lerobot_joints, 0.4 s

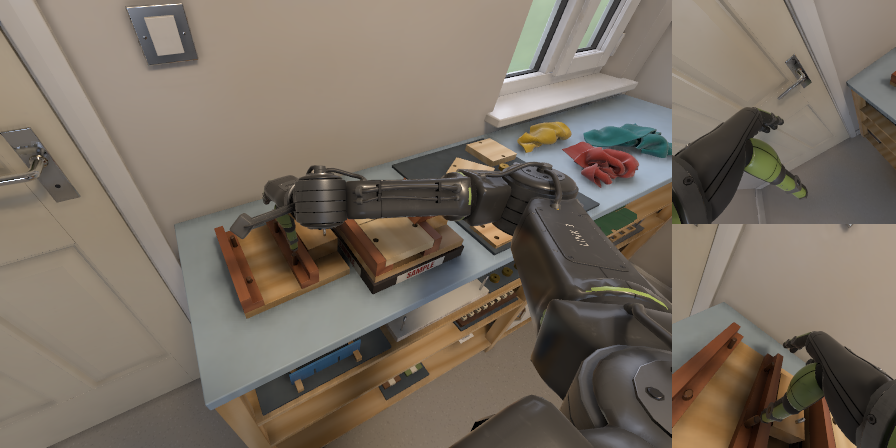R joints 76 45 -80 119 30 -77 74, 537 -140 108, 29 0 -96, 96 3 29, 96, tips 15 -12 123, 24 106 124, 6 106 125, -10 40 66, -21 39 59. L joints 110 65 -73 102 84 -92 35, 479 330 318, 0 -1 -100, -100 0 0, 96, tips 15 12 123, 21 -106 124, 4 -106 125, -13 -107 122, -28 -104 102. Torso joints 341. Base. Camera 96 -37 515, 65 -33 -69, -45 -89 0
{"right_j1.pos": 75.8, "right_j2.pos": 45.3, "right_j3.pos": -80.0, "right_j4.pos": 118.7, "right_j5.pos": 29.7, "right_j6.pos": -77.2, "right_j7.pos": 74.0, "right_grip.pos": 100, "right_thumb_x.pos": 15.3, "right_thumb_y.pos": -11.9, "right_thumb_z.pos": 122.8, "right_index_x.pos": 23.9, "right_index_y.pos": 105.7, "right_index_z.pos": 124.3, "right_middle_x.pos": 6.0, "right_middle_y.pos": 106.3, "right_middle_z.pos": 125.1, "right_ring_x.pos": -9.6, "right_ring_y.pos": 40.3, "right_ring_z.pos": 65.8, "right_little_x.pos": -21.3, "right_little_y.pos": 38.9, "right_little_z.pos": 59.3, "left_j1.pos": 109.7, "left_j2.pos": 65.2, "left_j3.pos": -73.3, "left_j4.pos": 101.8, "left_j5.pos": 83.5, "left_j6.pos": -92.3, "left_j7.pos": 35.4, "left_grip.pos": 100, "left_thumb_x.pos": 15.3, "left_thumb_y.pos": 12.1, "left_thumb_z.pos": 123.0, "left_index_x.pos": 21.1, "left_index_y.pos": -105.7, "left_index_z.pos": 124.2, "left_middle_x.pos": 4.0, "left_middle_y.pos": -106.2, "left_middle_z.pos": 125.3, "left_ring_x.pos": -12.5, "left_ring_y.pos": -106.9, "left_ring_z.pos": 121.5, "left_little_x.pos": -28.1, "left_little_y.pos": -104.4, "left_little_z.pos": 102.2, "t1.pos": 341.5, "forward.pos": 0.0, "left.pos": 0.0, "turn_left.pos": 0.0}

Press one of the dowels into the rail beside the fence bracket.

{"right_j1.pos": 75.3, "right_j2.pos": 45.3, "right_j3.pos": -80.2, "right_j4.pos": 118.6, "right_j5.pos": 29.0, "right_j6.pos": -77.0, "right_j7.pos": 74.2, "right_grip.pos": 100, "right_thumb_x.pos": 15.3, "right_thumb_y.pos": -12.0, "right_thumb_z.pos": 122.8, "right_index_x.pos": 24.0, "right_index_y.pos": 105.7, "right_index_z.pos": 124.4, "right_middle_x.pos": 6.1, "right_middle_y.pos": 106.7, "right_middle_z.pos": 124.8, "right_ring_x.pos": -9.6, "right_ring_y.pos": 40.3, "right_ring_z.pos": 65.6, "right_little_x.pos": -21.1, "right_little_y.pos": 38.9, "right_little_z.pos": 59.4, "left_j1.pos": 109.7, "left_j2.pos": 65.2, "left_j3.pos": -73.3, "left_j4.pos": 101.8, "left_j5.pos": 83.5, "left_j6.pos": -92.3, "left_j7.pos": 35.4, "left_grip.pos": 100, "left_thumb_x.pos": 14.9, "left_thumb_y.pos": 11.5, "left_thumb_z.pos": 123.1, "left_index_x.pos": 21.1, "left_index_y.pos": -105.7, "left_index_z.pos": 124.2, "left_middle_x.pos": 4.0, "left_middle_y.pos": -106.2, "left_middle_z.pos": 125.3, "left_ring_x.pos": -12.5, "left_ring_y.pos": -106.9, "left_ring_z.pos": 121.5, "left_little_x.pos": -28.1, "left_little_y.pos": -104.4, "left_little_z.pos": 102.2, "t1.pos": 341.5, "forward.pos": 0.0, "left.pos": -0.1, "turn_left.pos": 0.0}
